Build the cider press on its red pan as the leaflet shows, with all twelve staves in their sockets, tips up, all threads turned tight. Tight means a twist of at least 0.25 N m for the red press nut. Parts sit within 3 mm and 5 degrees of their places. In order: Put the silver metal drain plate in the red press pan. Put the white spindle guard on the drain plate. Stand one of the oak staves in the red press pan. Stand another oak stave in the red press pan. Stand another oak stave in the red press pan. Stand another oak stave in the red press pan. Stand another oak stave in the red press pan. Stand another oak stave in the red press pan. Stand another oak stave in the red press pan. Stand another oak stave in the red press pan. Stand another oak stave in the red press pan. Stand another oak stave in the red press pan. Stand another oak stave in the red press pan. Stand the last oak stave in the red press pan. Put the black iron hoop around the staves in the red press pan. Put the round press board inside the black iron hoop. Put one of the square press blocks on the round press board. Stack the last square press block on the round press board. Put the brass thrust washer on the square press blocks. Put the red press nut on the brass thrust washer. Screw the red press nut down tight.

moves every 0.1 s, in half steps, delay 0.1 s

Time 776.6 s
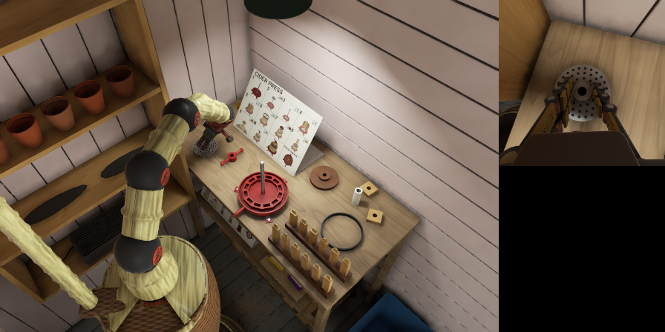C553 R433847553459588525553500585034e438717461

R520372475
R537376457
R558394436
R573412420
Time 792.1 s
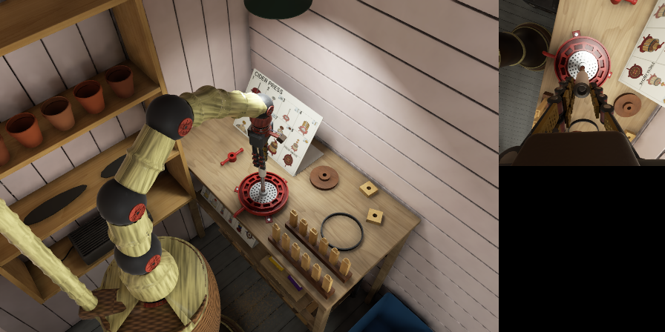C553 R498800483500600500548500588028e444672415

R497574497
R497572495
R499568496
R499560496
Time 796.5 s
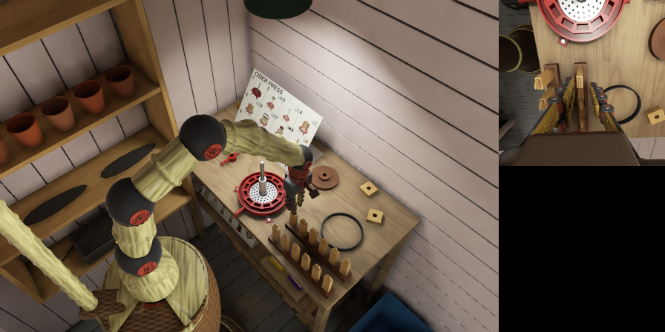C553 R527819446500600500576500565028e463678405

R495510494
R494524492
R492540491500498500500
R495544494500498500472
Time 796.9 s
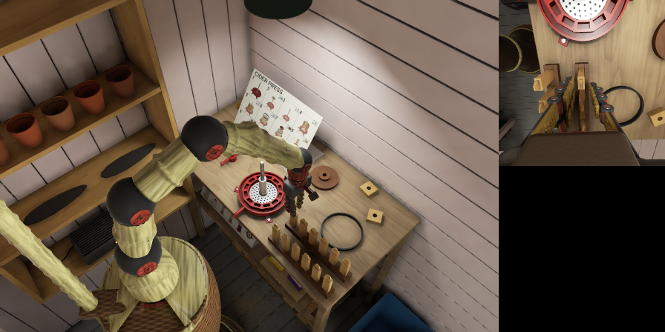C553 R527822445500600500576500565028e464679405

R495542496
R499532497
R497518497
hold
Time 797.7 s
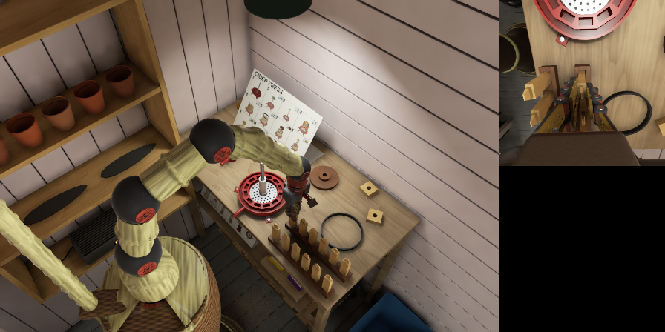C553 R527831445500600500576500565013e467684408

R498460499500502500500
R495434503501510498500
R486422510500524500500
R479424527500552500500
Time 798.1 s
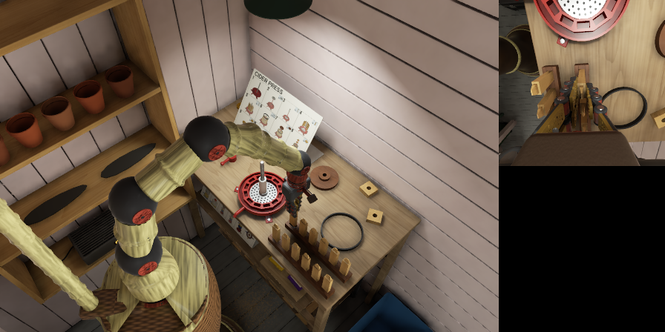C553 R526823446501600500579499562013e464681406

R468442542497580501500
R462464553497598501500
R462478555500602500500
R460482553500604500500
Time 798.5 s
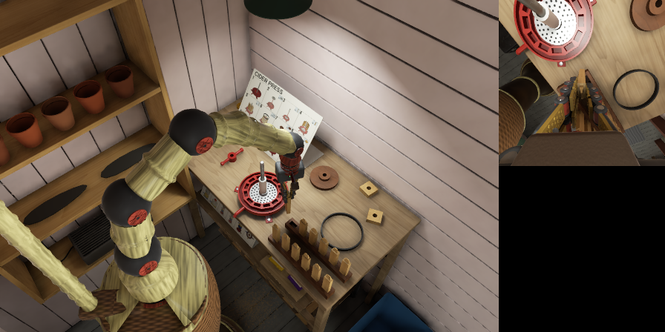C553 R520813455500600499599500510013e458675407

R459484550500604500500
R459496550500602500500
R462512547502594501500
R473530533502566501500
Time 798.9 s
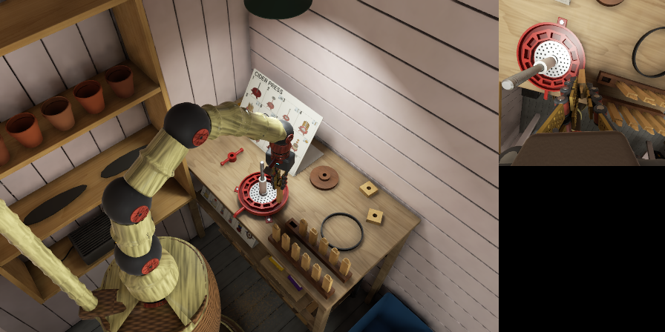C553 R513812466500600499582499442013e454675412

R486536519502538501500
R494530505502516501500
R497516497
R497504495
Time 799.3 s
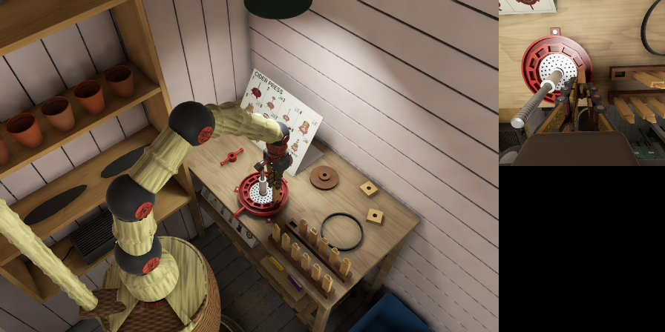C553 R510819470499600500565500424013e455678416

R497498497501500498500
hold
hold
hold
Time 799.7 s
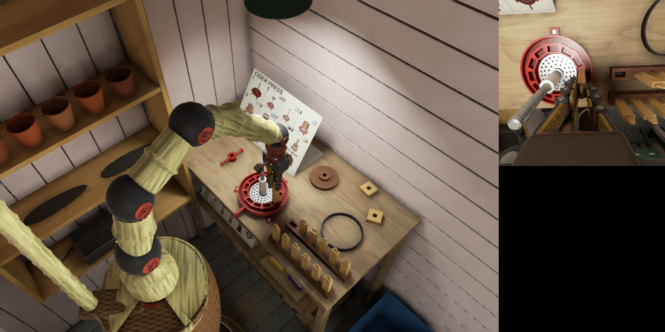C553 R510819470500600500565500424013e455679416

R497496497
R493498496
R491500495
R493502496
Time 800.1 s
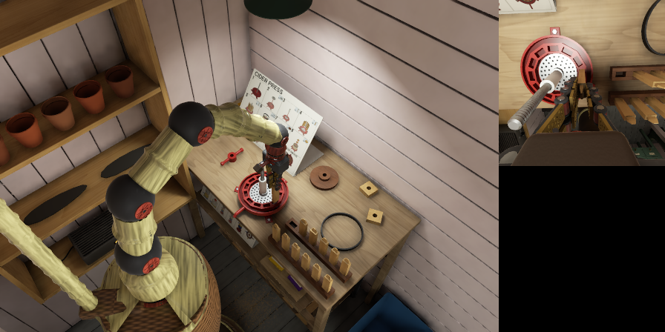C553 R510819470500600500565500424013e455679416

R497502497
R499504497
R499506497
R499508497
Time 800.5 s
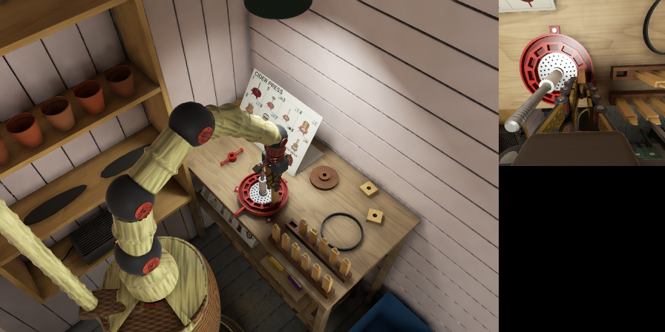C553 R509821470500600500565500424013e455679417

R499508497
R499508497
R499508497
R499508497
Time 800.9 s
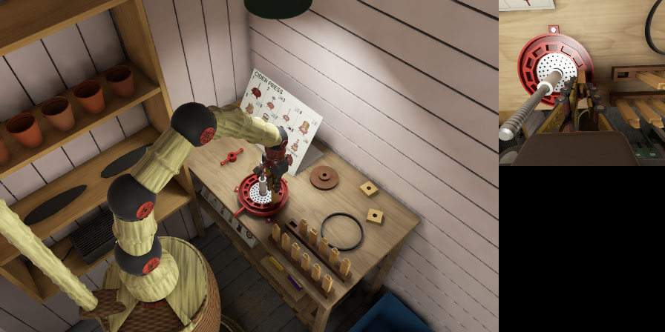C553 R509823470500600500565500424013e456680417

R499508497500500500515
R499508497
R497506497
R497502497
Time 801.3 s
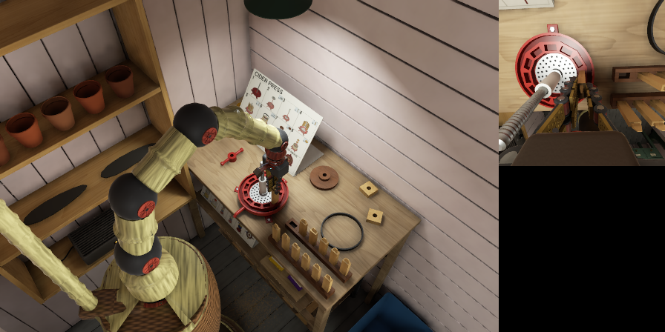C553 R509825470499600499565500424013e457682418

hold
hold
hold
hold
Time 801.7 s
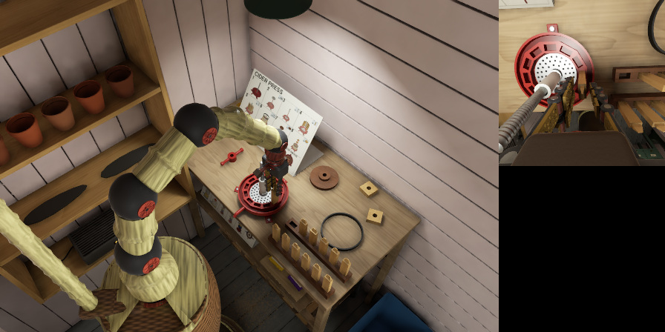C553 R509826470500600500565500424028e457682419

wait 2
R499480497
R499460497
R498434499
R497422495500502500500
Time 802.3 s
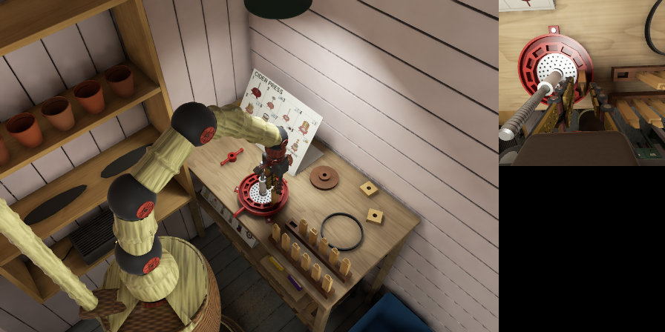C553 R509821470500600500565500424028e456680417

R506428489500512500500
R515450478500528500500
R530482457500554500500
R544500440498576499500
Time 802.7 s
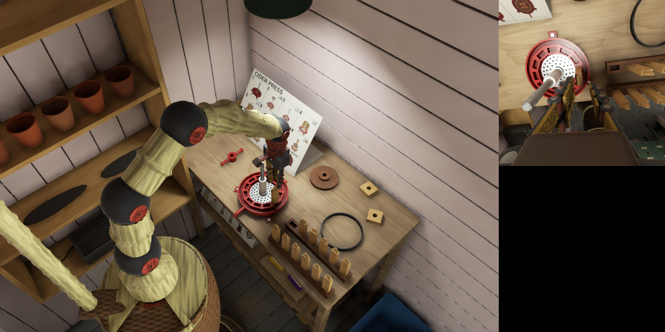C553 R511809467500600500554500416028e452674412

R553510426497592501500
R556508421498600499500
R557508419500604500500
R554510421499602497500
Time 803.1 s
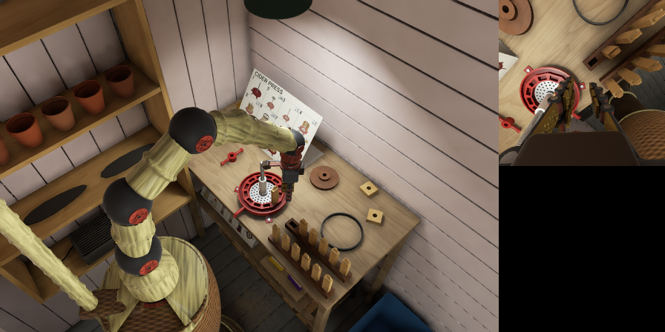C553 R522811453499600500492500400028e457674407

R554510423499598497500
R549512430498590499500
R537518449498566499500
R520524469498540499500
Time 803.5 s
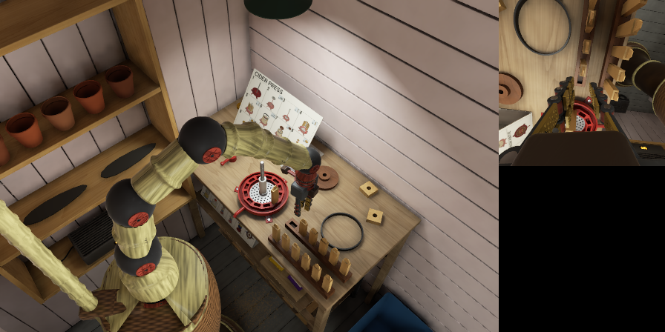C553 R533814438499600501432500426028e463676401

R507522485499518497500
R500514494
hold
hold
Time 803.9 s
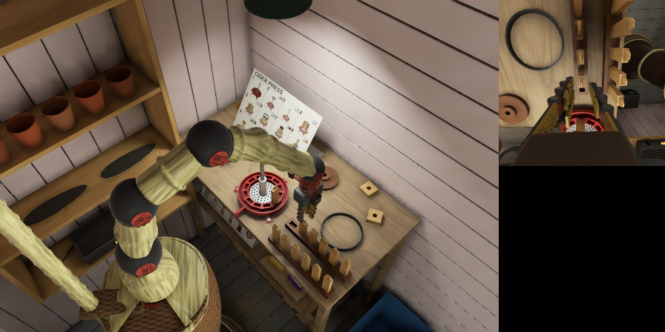C553 R535819435500600500424500435028e467678400

hold
hold
R498510499
R498524499
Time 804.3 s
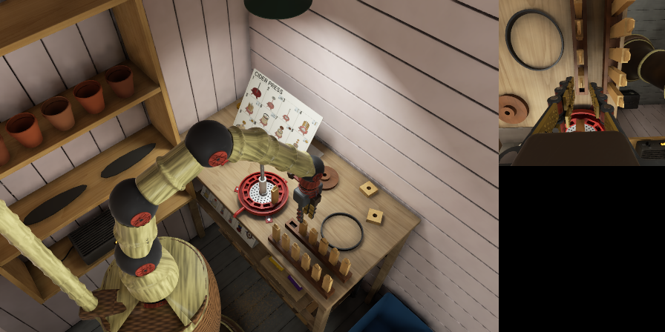C553 R535819435500600500424500435028e467678400

R498540499
R500546500500500500472
R499542497
R497532497
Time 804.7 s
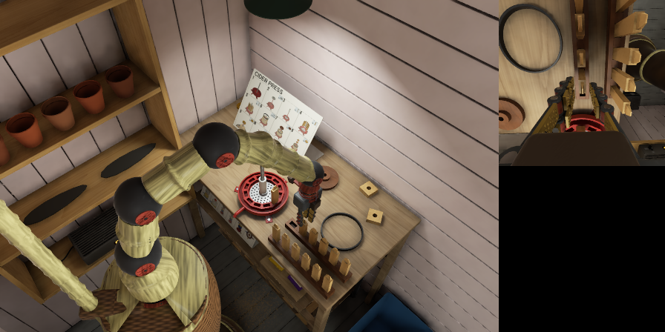C553 R535828436499600500424499435028e470682403

R497516497
hold
hold
hold
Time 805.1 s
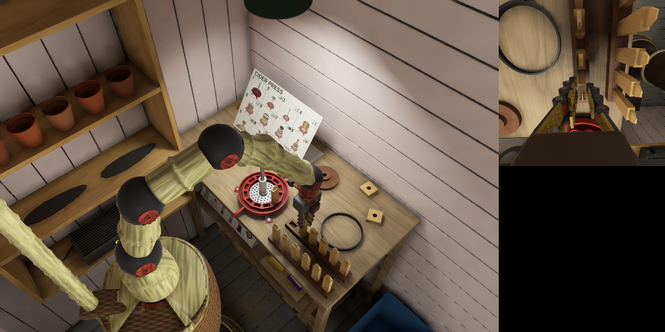C553 R535831436500600500424499435014e472685404

hold
hold
hold
hold
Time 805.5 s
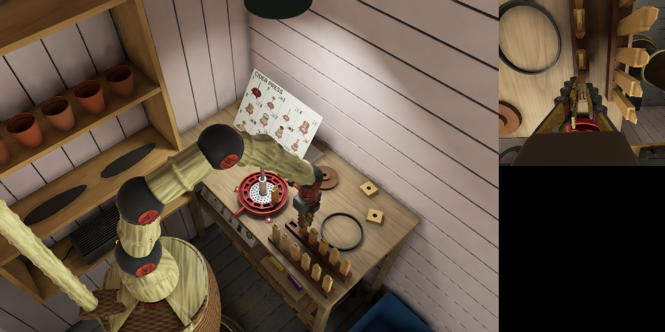C553 R535831436499600500424499435013e472685404

R497480497
R499460497
R500432506501504498500
R501420517500510500500
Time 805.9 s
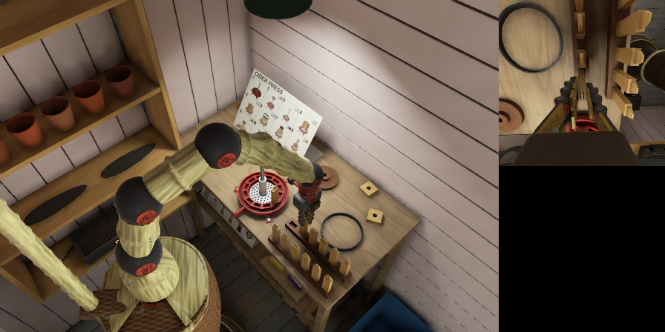C553 R535826436500600500424500435013e471683403

R508432549500526500500
R513456579499542502500
R508484607497560501500
R500494621500570500500
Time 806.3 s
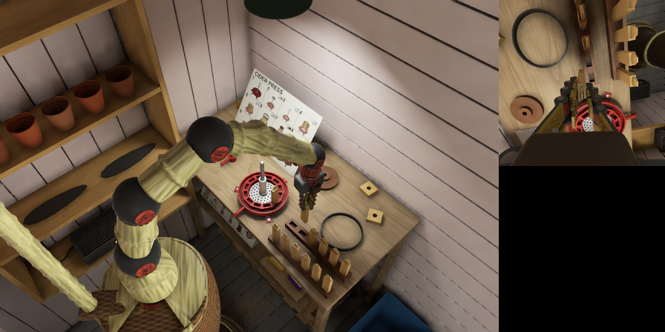C553 R537815447500600500412500453013e467679405

R464498614501576498500
R428496597503578499500
R402492572503572497500
R400494550503562499500
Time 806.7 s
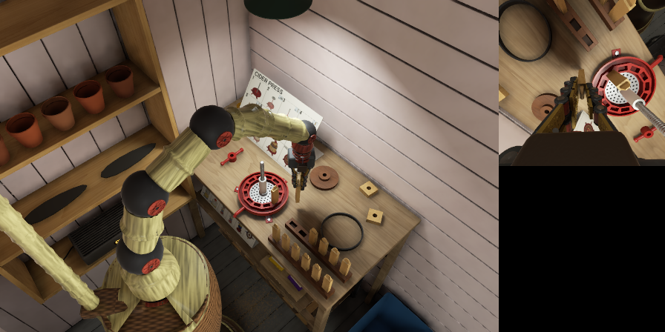C553 R529816470500600499400500504013e466683416

R423502532502546501500
R452516520501530503500
R478520510499514502500
R491516501
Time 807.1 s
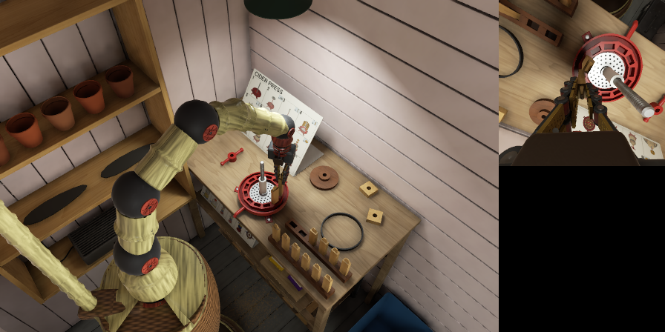C553 R515817477500600500405500533013e459681420

hold
hold
hold
R497496497
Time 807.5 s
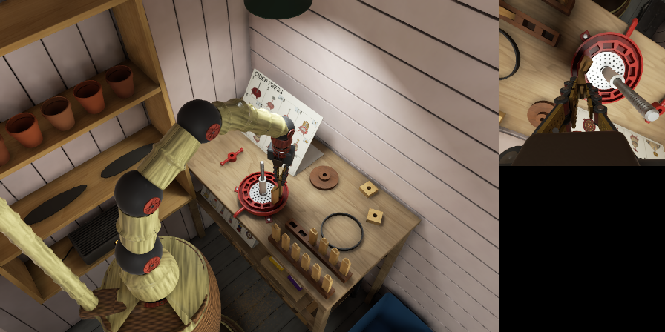C553 R515819478500600500406500533013e459682421

hold
R500502500
R498504499
R497504497
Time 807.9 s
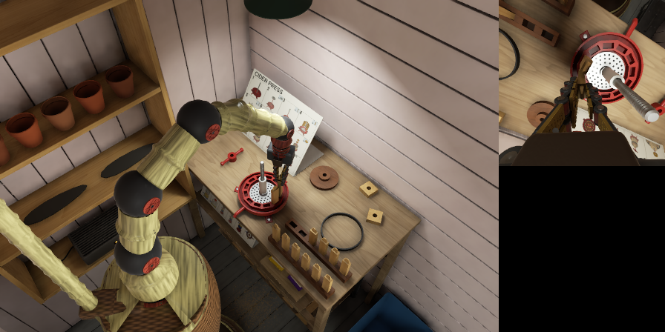C553 R515820478500600500406500533013e459682421

R497504497
R497506497
R497508497
R499508497
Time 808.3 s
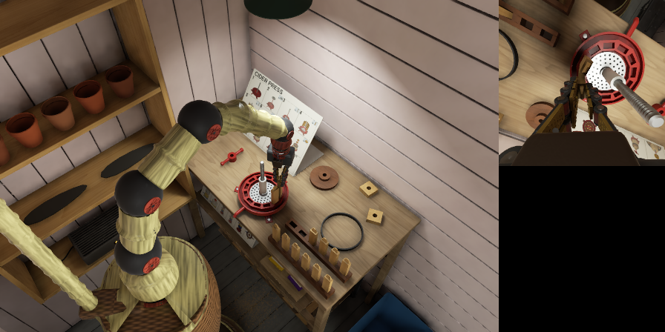C553 R515821478500600500406500533013e459683422

R497508497
R497508497
R497508497500502500515
R497510497
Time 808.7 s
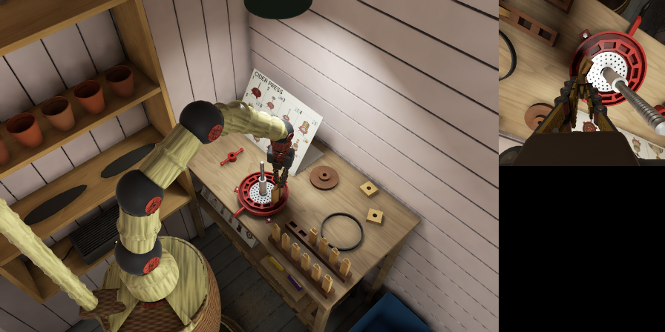C553 R515824478500600500406500533013e460684423

R499508497
R499504497
R499498497
Re499510497
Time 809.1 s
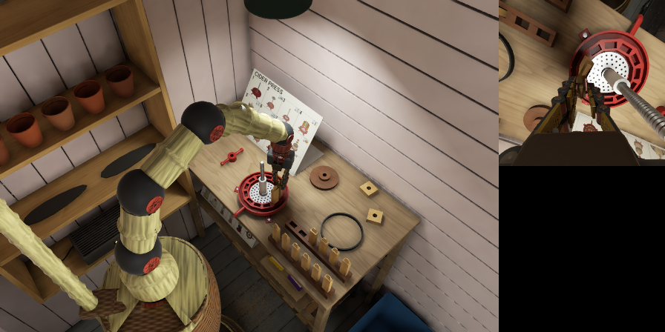C553 R515826478500600500406500534023e461685423

hold
hold
hold
hold
R499480497
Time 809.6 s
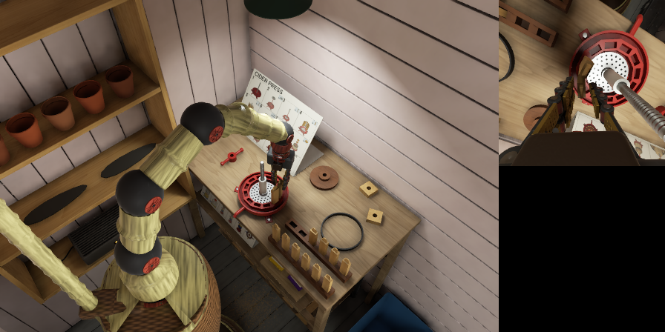C553 R515826478500600500406500534028e461686423

R499458497
R499430497
R498416493500498500500
R507428483502490501500
